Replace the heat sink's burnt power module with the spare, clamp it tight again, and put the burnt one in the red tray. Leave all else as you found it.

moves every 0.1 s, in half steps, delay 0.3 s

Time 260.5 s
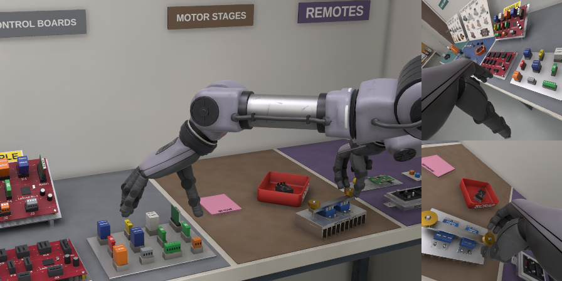C519 R584639580501600500452501588036t515521624i523572625m505572625r489540566l473538559e668564534 L484616497500600500599500483096t515512623i526395624m505394625r484394622l460398603e575552447

R501498501499410501500
R500498500497410500500
R501500501497410500500
R500498503497406500500
R499498501497400500500
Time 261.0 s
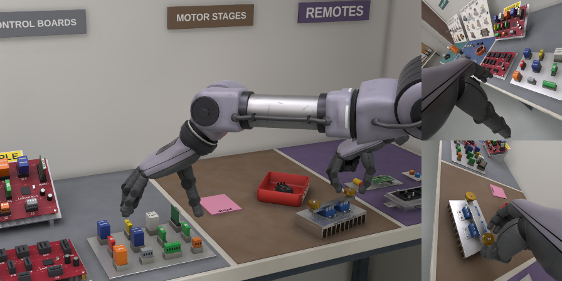C519 R584639580500600501401500515036t515521624i523572625m505572625r489540566l473538559e676554555 L484616497500600500599500483096t515512623i526395624m505394625r484394622l460398603e575552447

R497496500497394500500
R497496500497386500500
R499496501499378499500
R499498501497372497500
R499498501497372497500
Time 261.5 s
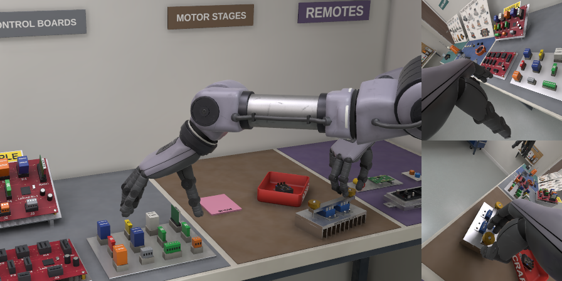C519 R584640581500600501423501436036t515521624i523572625m505572625r489540566l473538559e665548574 L484616497500600500599500483096t515512623i526395624m505394625r484394622l460398603e575552447

R497498500497372497500
R497498500500376497500t500501500i500499500
R499498499500396497500t500504500i500495500m500496500
R499498499500424497500t500505500
R500502500501456496500t500504500i500495500m500495500
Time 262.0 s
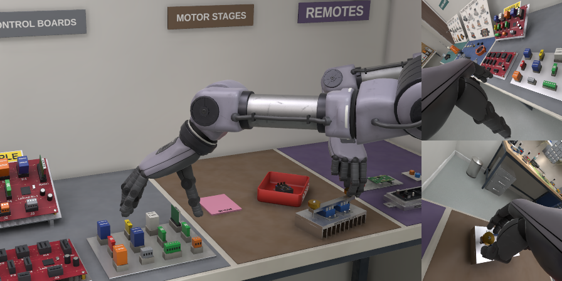C519 R584639581498600500520501402036t515521624i523572625m505572625r489540566l473538559e640558569 L483616497500600500599500483096t515512623i526395624m505394625r484394622l460398603e575552447

R500508500t500504500i500495500m500495500
Rt500504500i500495500m500495500
Rt500504500i500495500m500495500
R499500501500500500500t500499500i500499500m500495500
Rt500505499i500497499m500498499
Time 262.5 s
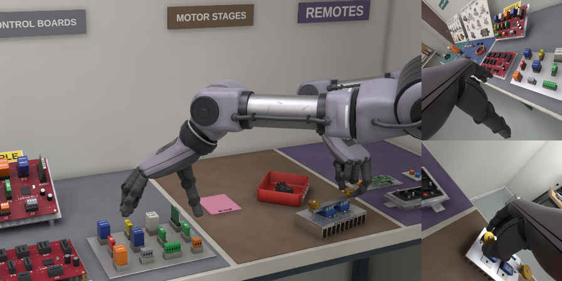C519 R584640581500600500571500429024t515527624i522566625m505566625r489540566l473538559e628563558 L483616497500600500599500483096t515512623i526395624m505394625r484394622l460398603e575552447

Rt501513497i499494498m500496498r500500497l500500498
Rt502519494i499490497m500493496
R500500500500518500500m500492496r500500497l500500497
R500500500500540500500t502518494i499489496m500490496r500500497
R500500500500572500500t502517495i499489497m500491497l500500498
R500500500500602500500r500500497l500500498
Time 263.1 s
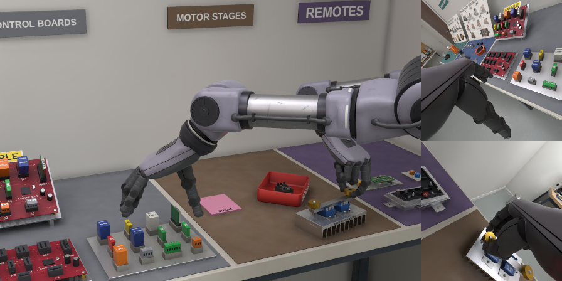C519 R584641581500600500571500429018t515530624i522563625m505563625r489540563l473538558e627563558 L484616497500600500599500483096t515512623i526395624m505394625r484394622l460398603e575552447

R499500499501620501500r500501497l500500498
R499500499500626503500
R499500499500628503500r500501498l500501498
R499500499499628501500
R499500499499622501500
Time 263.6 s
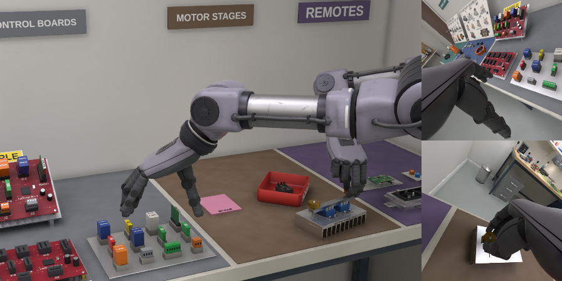C519 R584641581501600501511501401018t515530624i522563626m505563625r489540559l473538554e640558569 L484616497500600500599500483096t515512623i526395624m505394625r484394622l460398603e575552447

R500500500500612503500r500501499l500501498
R500500500503602503500
R500500500503598503500
R499500499501594504500
R499500499501590501500
